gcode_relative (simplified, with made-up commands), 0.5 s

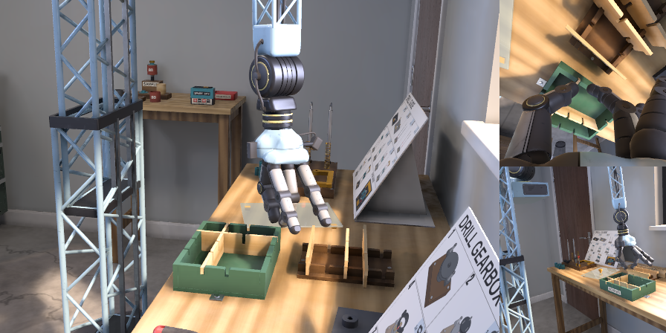R 468 -431 102, 6 -8 -99, 59 -80 11, 13, tips 0 -19 175, 30 124 157, 0 17 178, -30 116 165. Camera 606 -1576 516, -17 95 -26, 98 18 2

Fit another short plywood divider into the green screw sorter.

G91 G1 X94.3 Y-1.8 Z-5.6 A0.8 B0.6 C38.1 S13.6
M100 (ring) 0.0 3.8 -2.4
